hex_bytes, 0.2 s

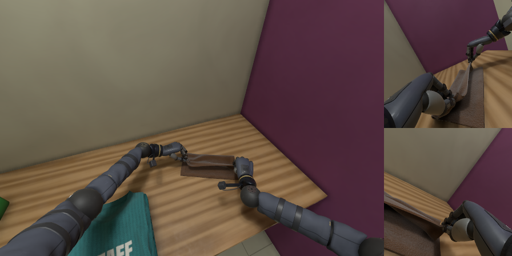R 217 635 441, 4 82 58, 14 -58 80, 0, tips 17 45 124, 23 52 126, 3 45 124, -13 47 121, -28 49 109. L -36 644 487, 55 84 0, -76 50 -42, 0, tips 19 -40 124, 22 -51 126, 4 -46 125, -13 -47 122, -28 -49 109. Base. Head 0 41. Camera 702, 0 66 75, 100 0 0

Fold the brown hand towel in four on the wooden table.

7F976F81F7947FA806FFF8008008008008008008008008008008008008008008008448598368077F58CAFFF800800800800800800800800800800800800800800800800800800800800
